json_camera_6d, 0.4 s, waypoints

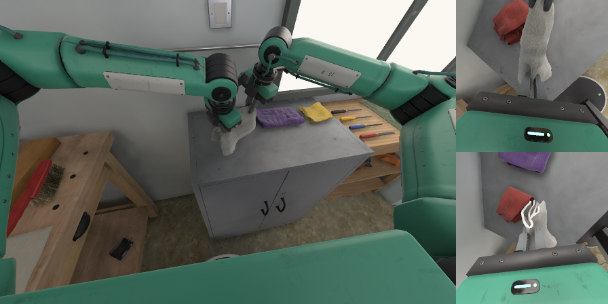R 79 -161 558, -19 48 86, 64 72 -26, 11. L -14 -83 513, 1 33 94, 63 73 -26, 9. Base. Head -8 48. Camera 1369, 0 -67 -75
{"right": {"position": [0.079, -0.161, 0.558], "rotation": [0.747, -0.500, 0.439, 0.638, 0.724, -0.262], "gripper": 0.011}, "left": {"position": [-0.014, -0.083, 0.513], "rotation": [0.776, -0.597, 0.204, 0.631, 0.729, -0.264], "gripper": 0.009}, "base": [0.000, 0.000, 0.000], "head": [-0.140, 0.837]}

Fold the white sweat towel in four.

{"right": {"position": [0.094, -0.153, 0.566], "rotation": [0.891, -0.307, 0.335, 0.396, 0.886, -0.242], "gripper": 0.008}, "left": {"position": [-0.020, -0.102, 0.535], "rotation": [0.922, -0.377, 0.087, 0.387, 0.890, -0.241], "gripper": 0.007}, "base": [0.000, 0.000, 0.000], "head": [-0.138, 0.836]}
